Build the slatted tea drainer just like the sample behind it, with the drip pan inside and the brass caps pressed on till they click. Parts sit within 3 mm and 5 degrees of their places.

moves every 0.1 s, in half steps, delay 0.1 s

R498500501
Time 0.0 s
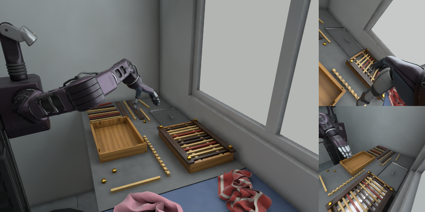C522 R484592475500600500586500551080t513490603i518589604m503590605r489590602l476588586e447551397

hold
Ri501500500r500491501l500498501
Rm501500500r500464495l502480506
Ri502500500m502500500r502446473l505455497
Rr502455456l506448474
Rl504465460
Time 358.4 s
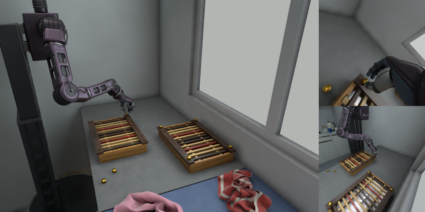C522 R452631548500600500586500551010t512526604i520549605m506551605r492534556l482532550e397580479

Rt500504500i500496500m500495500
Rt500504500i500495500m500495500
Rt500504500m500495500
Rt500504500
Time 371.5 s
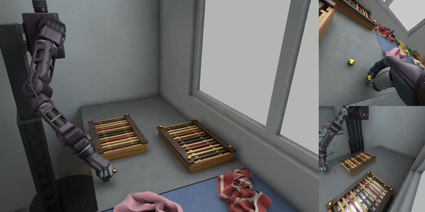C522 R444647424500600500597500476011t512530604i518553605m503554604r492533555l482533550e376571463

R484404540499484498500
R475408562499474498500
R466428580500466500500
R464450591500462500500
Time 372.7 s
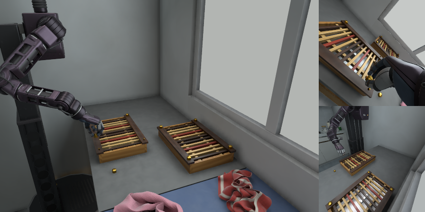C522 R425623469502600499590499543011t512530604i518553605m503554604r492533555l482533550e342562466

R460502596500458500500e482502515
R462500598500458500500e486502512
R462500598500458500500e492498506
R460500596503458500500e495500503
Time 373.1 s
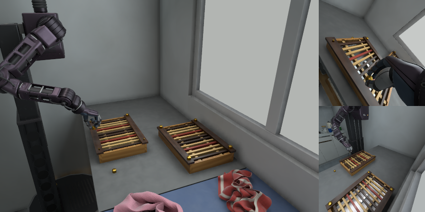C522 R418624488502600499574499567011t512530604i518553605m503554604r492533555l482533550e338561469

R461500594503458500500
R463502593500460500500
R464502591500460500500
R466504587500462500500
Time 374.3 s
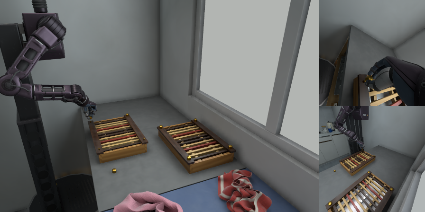C522 R402630527503600501524498597011t512530604i518553605m503554604r492533555l482533550e341568474

R501500502
hold
hold
R501502502
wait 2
R502500503
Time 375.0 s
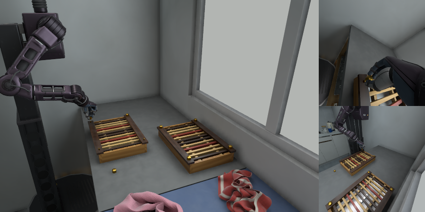C522 R402630526503600501524498597011t512530604i518553605m503554604r492533555l482533550e341568474

hold
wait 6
R496504501500500497500
R492508499500500493500
R493512500
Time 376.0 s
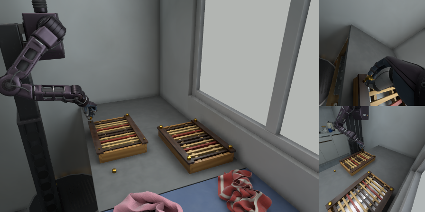C522 R402630526504600502524498597011t512530604i518553605m503554604r492533555l482533550e341568474

R497512502e503496493
R503510505
R507510507
R506510505
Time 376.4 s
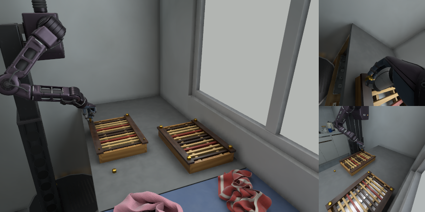C522 R401633526506600501524497597011t512530604i518553605m503554604r492533555l482533550e341567473

R501508502
R498506501
R500506503
hold
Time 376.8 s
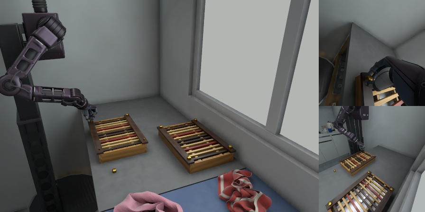C522 R402634526506600501524497597011t512530604i518553605m503554604r492533555l482533550e341568473

R500504503
hold
hold
hold
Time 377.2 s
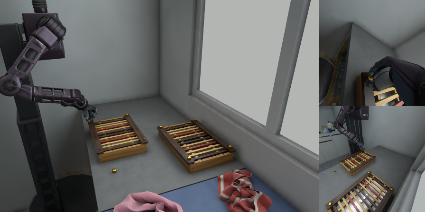C522 R401635526506600502524497597011t512530604i518553605m503554604r492533555l482533550e341568474

R501500502t500505498i500498499m500498499
Rt501500500i500499500m500499500
Rt500498500i500502500m500502500
Rt500496500i500504500m500504500
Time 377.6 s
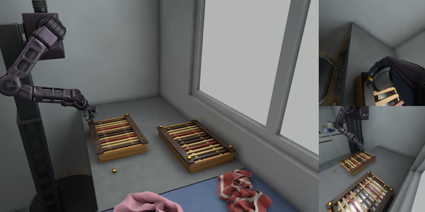C522 R401635526506600501524497597012t512529604i518554605m503554604r492533555l482533550e341568474

Rt500496500i500504500m500505500
hold
Rt500495500i501500500m501500500
Rm502499501
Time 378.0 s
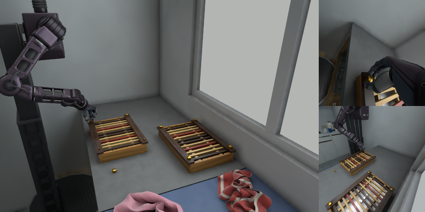C522 R401635526506600501524497597021t512525605i518558605m503559605r492533555l482533550e341568473

R500496503i501500501
R500492503t501498500
R503486505498500504500m501500500
R507478510498500511500
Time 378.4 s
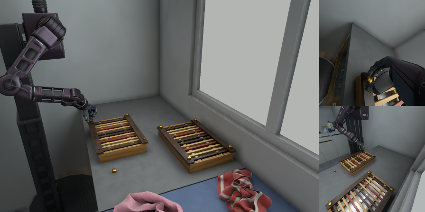C522 R401634526506600501524497597024t512521604i519558606m504558605r492533555l482533550e341568473

R507480510496500512500
R505488507
hold
hold
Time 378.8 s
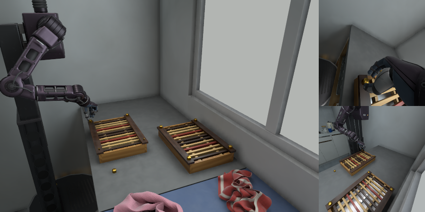C522 R402631527500600500524500597024t513521604i519558606m505558605r492533555l482533550e344570473

hold
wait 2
R501500504
hold
R501500504
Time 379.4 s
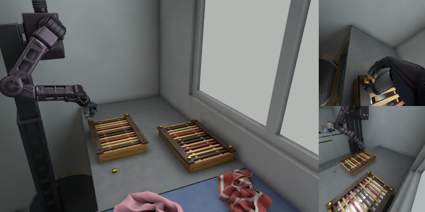C522 R402631528500600500524500597024t513521604i519558606m505558605r492533555l482533550e344570473

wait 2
Rt500505500i500494500m500495500
hold
Rt500505500i500494500m500495500
Rt500505500i500493500m500495500
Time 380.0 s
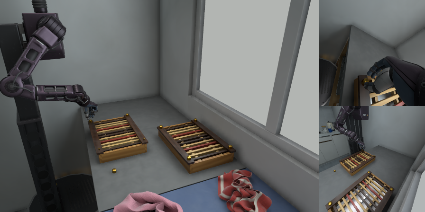C522 R402631528500600500524500597016t513525605i520553606m505554605r492533555l482533550e344570473

Rt500504500i500494500m500495500
Rt500504500i500493500m500495500
Rt500505500i500493499m500495500
Rm500495500
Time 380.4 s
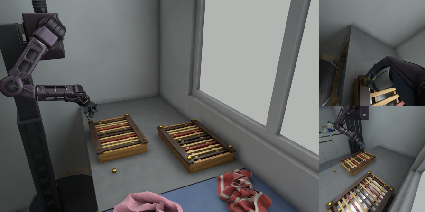C522 R402631528500600500524500597005t513529605i520546606m505548605r492533555l482533550e344570473

Rt500505500m500495500
Rt500505500m500496500
Rt500502499m500499499
R501502502t500506498i499497499m500497498r500500499l501500499
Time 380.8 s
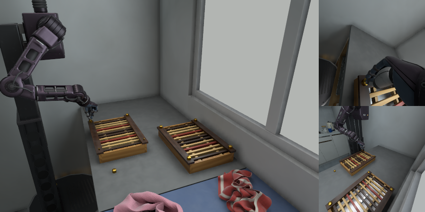C522 R402631528500600500524500597000t513534605i520542605m505543606r492533555l482533550e344570473

R501504502501500502500t501511496i499494498m500494497r500500498l501500498
R501504502t501515494i498492497m499493497r500500497
R502506503t501506498i499497499m500497499l501500498
R502506503t500503499i499498499m500499499r500500498l500500498
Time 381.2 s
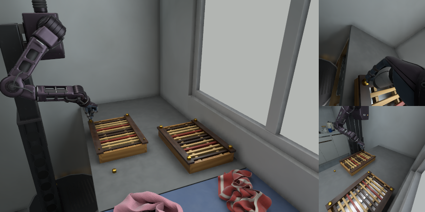C522 R402631527499600500524500597000t513536604i520541605m505541604r492533553l483533549e344570473

R500510503r500500498l500500498
R500516503r500501498l500500498
R500518503t501508497i499495498m499496498l500501499
Rt502514494i498493497m499494497r500501499l500501499
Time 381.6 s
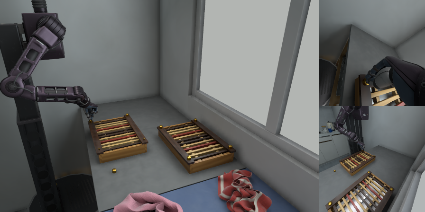C522 R402633528500600501524499597000t512536604i520542605m506542604r492534551l482533546e344570473

Rr500501498l500501498
R501516504
R501516504r500500498
Rr499501498l500501498
R501524504
R501530504500500500500
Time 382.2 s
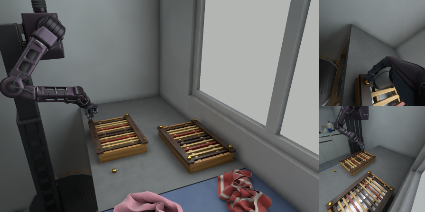C522 R402633527500600500524500597000t513537603i520541605m505541604r492535548l482534544e345570473

R501532504r500501499
hold
hold
R505502504500500500500
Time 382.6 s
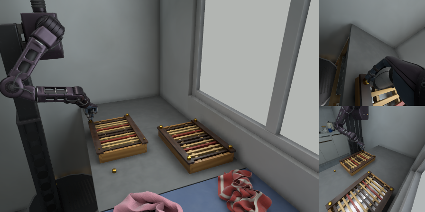C522 R402633527500600500524500597000t513537603i520541605m505541604r491536547l482535543e345570473

hold
hold
hold
hold
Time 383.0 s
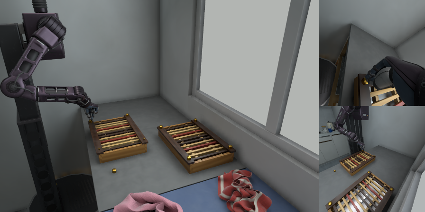C522 R403633527500600500524500597000t513537603i520541605m505540604r492536547l482535543e345570473

R495500503t501510496i498494498m499496498
R493496505t501501499i500501500m500503500r500500502l500500501
R495492503t500489501i501510500m500512501r500497504l501498504
R497490502t500483501i501516500m500517501r500499506l501498506
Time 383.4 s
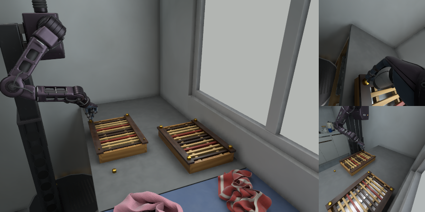C522 R402632528500600500524500597000t513537603i520542605m505542604r492536548l482535543e344570473

Ri500513500m500513501r500499504
R500500500i499509500m500508501r500500502l500499503
R502506499r500500502
R500512500l500500502
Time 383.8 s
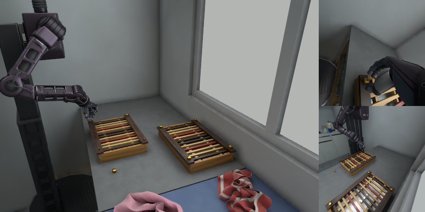C522 R402631527500600500524499597023t513521604i520557605m505557605r492534553l482533549e344569473

R500516503
R500516503r500500502
R501512502
R501508502
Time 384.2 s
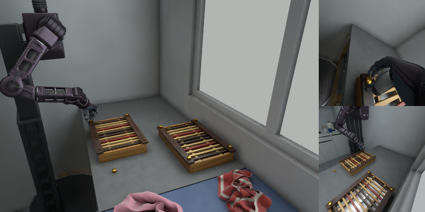C522 R402634527500600500525500597024t513520604i520557605m505558606r492534555l482533550e344569473

hold
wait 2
Rt500504500i500496500m500494499
hold
Ri500496500
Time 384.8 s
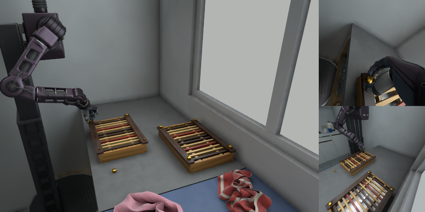C522 R402635527500600500524499597023t513521604i520557605m505557605r492534556l482533550e344570473

Rt500503500i500495500m501500500
Rm500501500
Rt500503500i500495500m500501500
Rt500503500i500495500
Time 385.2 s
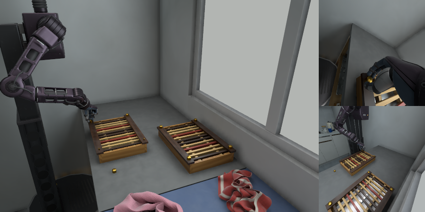C522 R402635527500600500524499597015t513525604i520551605m505554605r492534556l482533550e344570473

Rt500503500i500499500
Rt500499500i500499499
Rt500501500i499498499m500499500r500500499l500500499
Rr500500498l500500498
Rt500502500m500498500
Rr500500498l500500498
hold
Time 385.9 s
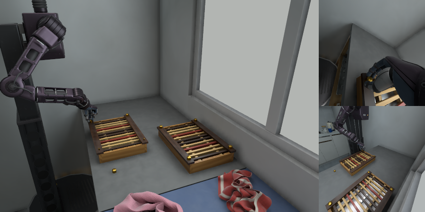C522 R402635527500600500524499597012t513526605i520549605m505554605r492534553l482533548e344570473

R502500503498500501500t500502499
R504496502
R505492504
R504488502i500497499
R502490503
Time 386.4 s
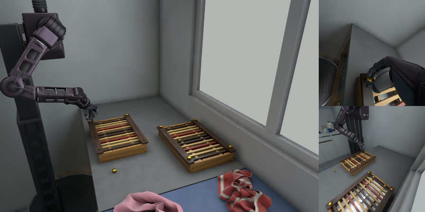C522 R402634527500600500525500597011t513527604i520549605m505553605r492534553l482533548e345570473

hold
hold
Rt499502501i500497501m500495500r500500503l500500502
hold
Rt500503501i500496501m500495500
